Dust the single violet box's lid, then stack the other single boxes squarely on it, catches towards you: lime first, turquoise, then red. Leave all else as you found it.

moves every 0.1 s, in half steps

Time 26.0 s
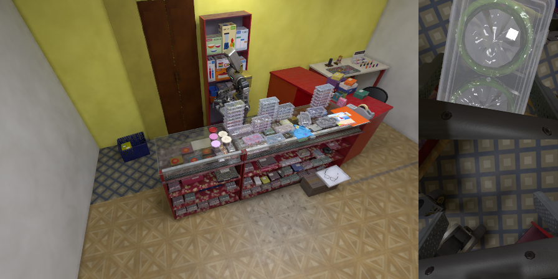C543 R501906849486591462406500535110e574851909 L517879802484594530589500547100e594856775

B566500502
B568501502
B569501502
B571500502
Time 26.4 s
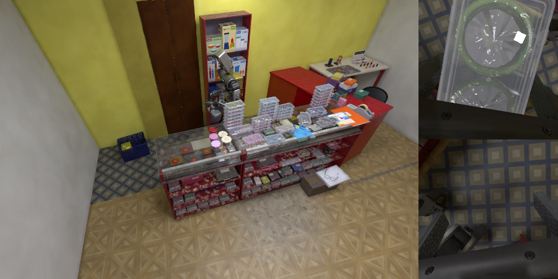C543 R472906839486591462406500534110e545851899 L489879792484594530588500547100e566856765

B572500502
B573500502
B573500502
B574500502
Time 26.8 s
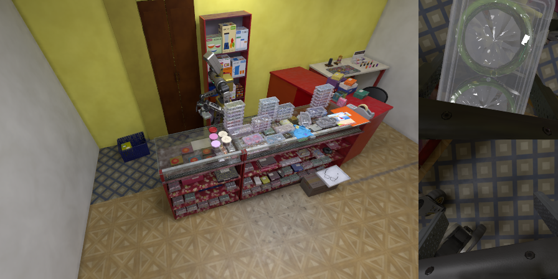C543 R442906829486591462406500534110e514851889 L459879782484594530588500548100e536856756

B575500502
B576500502
B576500502
B576500502
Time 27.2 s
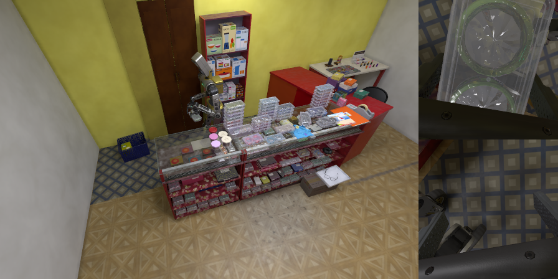C543 R410906818486591462406500533110e482851879 L427879771484594530588500548100e505856745

B576500502
B576500502
B576500502
B576500502
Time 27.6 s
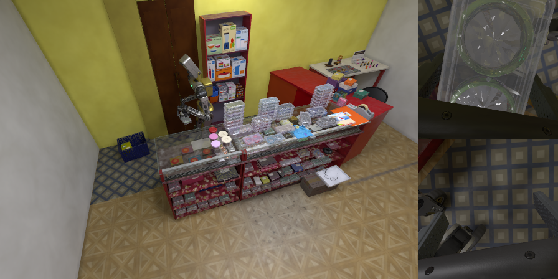C543 R378906807487591462405500532110e450851868 L396879760484594530587500549100e474856734

B575500502
B574500502
B573500502
B572500502
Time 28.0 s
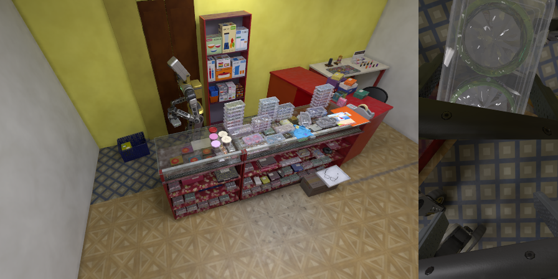C543 R347906796487591462405500532110e419851857 L365879749483594530587500549100e443856724

B571501502
B569501502
B568500502
B566500502
